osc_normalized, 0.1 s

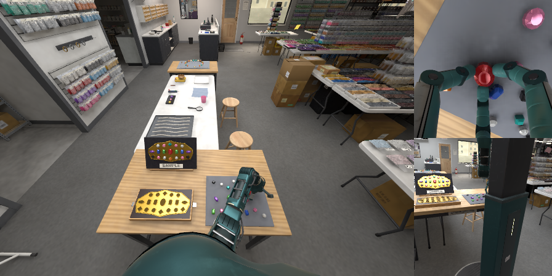R 353 -390 16, 0 0 -100, 16 99 0, 28, tips 0 -21 152, 21 12 152, -20 11 152. Base. Head -19 45. Camera 107 -28 833, 67 -23 -71, -33 -94 0

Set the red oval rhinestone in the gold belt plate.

[0.004, 0.003, -0.008, 0.000, 0.000, 0.000, 0.82, 0.000, -0.009, 0.002, 0.019, 0.007, 0.007, -0.013, 0.007, 0.006, 0.000, 0.000, 0.000, 0.000, 0.000]
